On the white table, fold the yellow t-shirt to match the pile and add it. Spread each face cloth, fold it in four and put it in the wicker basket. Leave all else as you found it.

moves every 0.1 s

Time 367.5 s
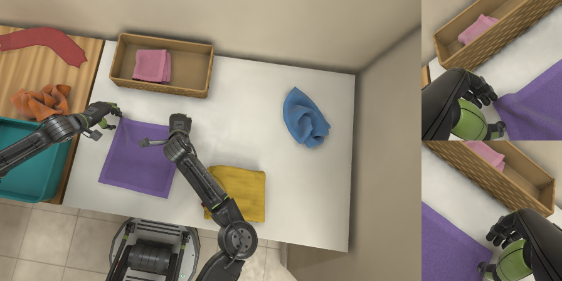C580 R461716303486599500502500600034t515522625i521572625m504571626r487572622l472574609e513663216 L405714312517598494468500405034t515478625i520429626m504429625r488428621l472426609e331654243

R499512498 L502509498
R499511497 L502509498
R500512497 L502510498
R500510498 L501507498
R499505499
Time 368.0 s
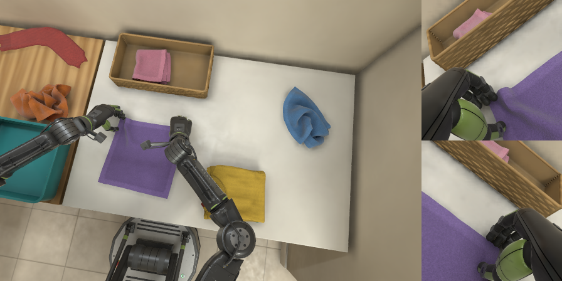C580 R461721302486599500502500600034t515522625i521572625m504570625r487572622l472574609e513667215 L406719312517598494467500405034t515478625i520429626m504429625r488428621l472426609e332657243

R499504498t500500499
Rm500501500 L501500500
L501501500
Rm500502501 L501502499
R500503498t501505500i500499500m500500501r500495500l500495500 L500502499
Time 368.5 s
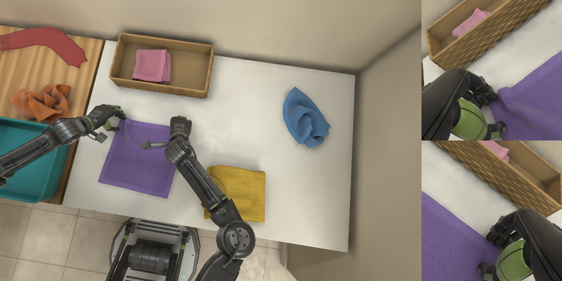C580 R461721302486599501502500600035t515522624i521572625m504571624r487572622l472573609e513667215 L406719312517598494467500405034t515478625i520429626m504429625r488428621l472426609e332657243

Rt501512498i500495499m500498500 L500501499
Rt502519496i500492499m500496500 L500501499
Rt501515497i500493499r500497500l500498500 L500502499
Rt500505499i500497500m500497500r500497500l500498500
Rt499497501r500496500l500496500 L500501498
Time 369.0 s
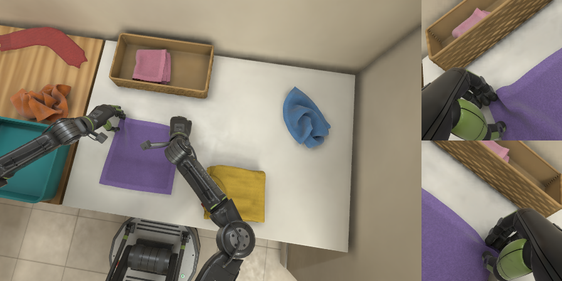C580 R460721303486599501502500600012t516538621i521564624m504566624r487565622l472568609e513667215 L406720312517598494467500405034t515478625i520429626m504429625r488428621l472426609e332658243

Rt499495502m500498501
Rt499494502i500501501m500499501r500498500 Lm499499501
Rr500498500l500498500
Rt500496501r500498500
hold
Rt500497501l501499500 L499501499
Rt500497501i500501500m500500501 L497501500
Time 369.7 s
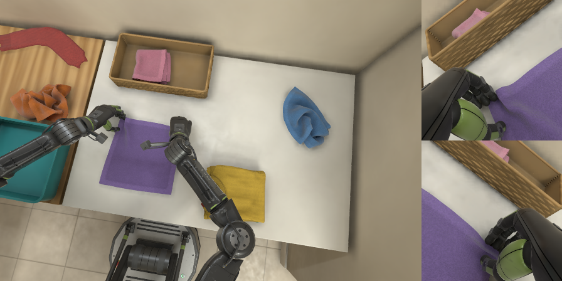C580 R460721303486599501502499600018t516532623i521565625m504565624r487561622l472563609e513667215 L406720312517598494467500405034t515478624i520429626m504429625r488428621l472426609e332658243

L495502501
L495502501m500498501
L495502501
R500502498 L494502501
L494502501
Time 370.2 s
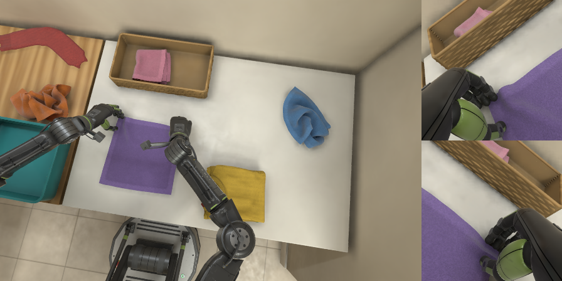C580 R461721303486599501502500600019t516531624i521566625m504565624r487561622l473563609e512667215 L404720313517598494467500406033t515478625i520429626m504429625r488428621l472426609e332658243

Rt499498501 L494502501
Lm500497501
Rr500499500 L497502500
Rm500499501l500499500
Ri500499500 Lt499500500
hold
Rt500499500r500499500
Rl500499500
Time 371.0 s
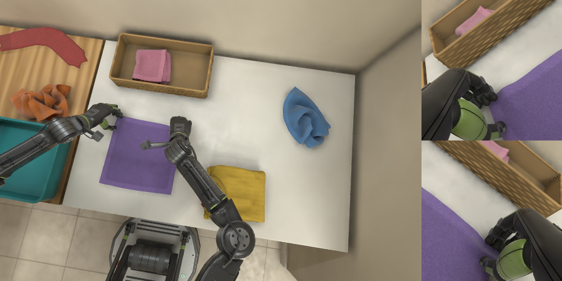C580 R460721303486599501502500600019t515531624i521565625m504564625r487560622l473562609e512667215 L403720314517598495467500406034t515478625i520429626m504429625r488428621l472426609e331658243

R500503497t501510497i500494499m500497499 Lt500495500i501506500m500504501r500504500l500505500
Rt503527489i499485495m500492497 L498503497m500504500
R500503497t505540478i499478491m500488495 Lt500494500i500507500m500505500r500504500l500505500
R500502497t505535478i499479491m500489496r500499500l500499500 L499503496t500495500i500507500m500505500r500504500l500505500
R500503497m501490496 L499502495t500495500i500507500r500504500l500505500
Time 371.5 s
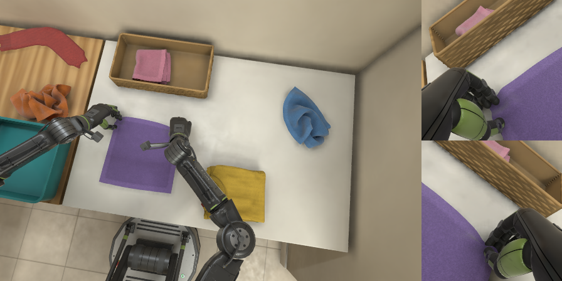C580 R460721302486599500501500600000t516545620i517559623m504557622r487559622l473560609e513667215 L403720313517598495467500405020t515471625i521438626m504435625r488434621l472434609e330658242

R500503497t505532479i501478491m501491497r500498500l500498500 L499503495t500495500i500507500m500504501r500504500l500505500
R501503497r500497500l500498500 L499503496t500495499i500507499m500504500r500504500l500505500
Rt506532479i502477490m501490497l500498500 L499503496t500495499i500508499m500504500r500504500l500505500
R500504497t505533478i501475489m500489496r500497500l500498500 L499503496t500495500i500507499m500504500r500504500l500505500
R500504496m500488496l500498500 L499503496i500506499m499504500r500504500l500505500
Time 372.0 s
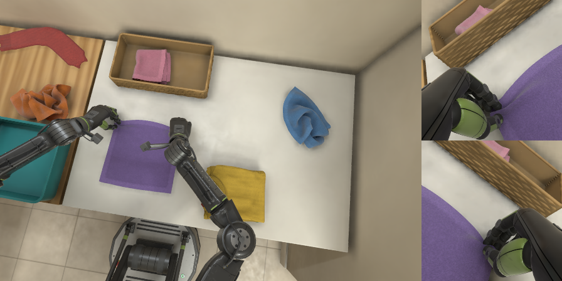C580 R460721302486599501502499600000t519547620i523559624m504555623r487555622l473557609e513667215 L402720312517598495467500405006t515465625i522447626m504442625r488440621l472442609e330658242

Rt503533478r500498500l500497500 L500503495t500496500i500506499m499503501r500504500l500505500
Rt504534477i497474488r500498500 L500503495t500494500m500503501r500504500l500505500
R500504496m501490495 L500503495i499502499m500504500r500504500l500505500
Rm501489495l500499500 L499503495t499498499m500505500r500504500l500505500
R501504496t504535476i498473487r500499500l500499500 Lm500505500r500505500l500504500
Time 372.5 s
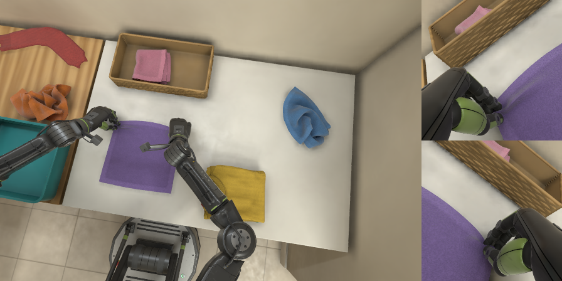C580 R460721301486599501502499600000t518547620i521559625m504554623r487553622l473555609e513667214 L402720310517598495467500405003t515466626i521449626m504447625r488447621l472449609e329658242

Lm500505500r500505500
Lm500505500r500505500
Rr500499500l500499500 Lt500495499i500502499m500501500r500504500
Ri498472487 Lt502476492i499512496m501504498
Lt505459480i498521490m501508495
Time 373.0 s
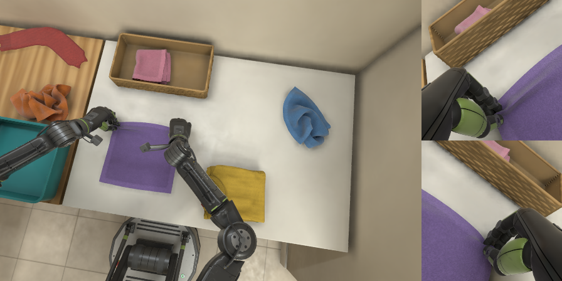C580 R460721301486599501502499600000t518547621i521559625m504554624r487552622l472553609e513667214 L402720310517598495467500405002t515467625i521450626m504450625r488453622l472451609e329658241

Rm501488495 Lt508449468i496529484m501513492
Rt504536475 L500503498
Li496530483
Rm501488494r500499500l500499500 Lt507451468
hold
R500503497 L500501498
R500501496 L500499497
R499497495500500500500 L500495497
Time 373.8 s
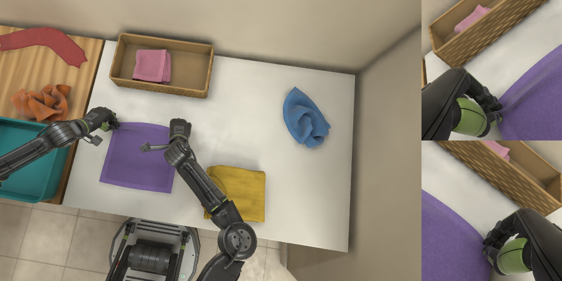C580 R460721301486599501502500600000t518547621i522559625m505554624r487550622l472552609e514667214 L402720310517598494467500405000t516464624i522448626m505451624r488453622l472451609e328658241

R499493494 L499491495501500500500
R499488494 L499487494
R499484493501500500500 L499484493502500500500
R499482491502500500500 L499482491
R499480490502500500500 L498480489502500500500
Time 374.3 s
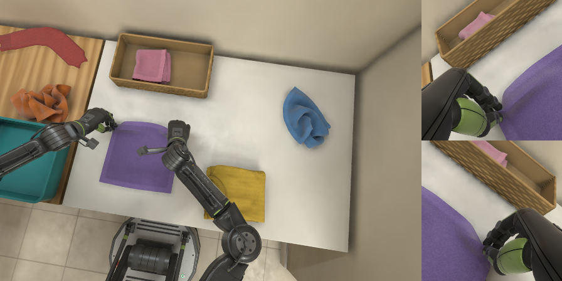C580 R460715297486599502502498600000t518547621i522559625m506554624r487550622l472552609e517665212 L402714307516599496468502405000t516464624i522448626m505451624r488453622l472451609e325655240

R498479489502500500500 L498479488502500499500
R497479487502500500500 L497479487502500499500
R498481486502500500500 L497481486502501499500
R498483485503500500500 L498483485502501500500
R497484483503500500500 L498484483503500500500e489491494
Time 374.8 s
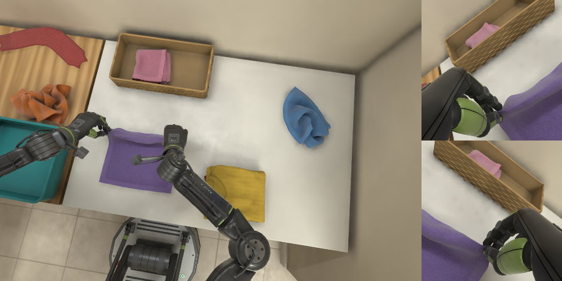C580 R459705291486599507502494600000t518547621i522559625m506554624r487550622l472552609e521663209 L400704300518598500467506406000t516464624i522448626m505451624r488453622l472451609e318652237

R497485482503500500500 L497485481503500499500
R497486480503500500500e510494492 L496487479503500499500
R496488479504500500500 L496489478504500499500
R496492478504500500500 L496492478504500499500
R496497478504500500500 L496497478504500499500
